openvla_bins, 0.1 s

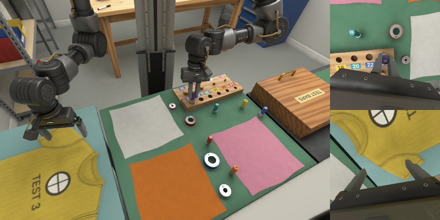R -343 87 606, -2 65 76, -99 8 -10, 110. L 123 -64 755, 1 82 57, -99 8 -10, 16. Base. Camera 1406, 2 -65 -76

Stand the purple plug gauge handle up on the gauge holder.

128 128 128 128 128 128 255 128 128 129 128 128 128 25 128 128 128
